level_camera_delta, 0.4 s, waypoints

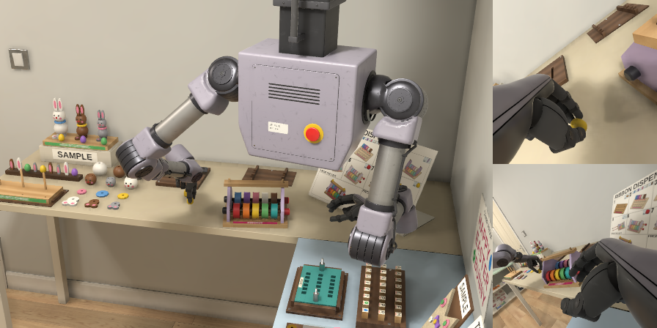R 265 903 1693, -91 40 9, 1 -20 98, 36, tips 15 21 124, 23 73 126, 5 72 125, -11 40 66, -27 38 59. L -194 990 1971, 0 100 1, -7 1 -100, 13, tips 14 -31 124, 21 -59 125, 5 -60 125, -11 -40 61, -27 -37 56. Base. Camera 1849, 0 40 92, 100 0 0

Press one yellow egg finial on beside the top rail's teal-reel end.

R501500500500500500501t500500500i500500500m500500500r500500499l500500500 L572429493499521500487t504469486i499517493m500515493r500499496l500499497 B500500500
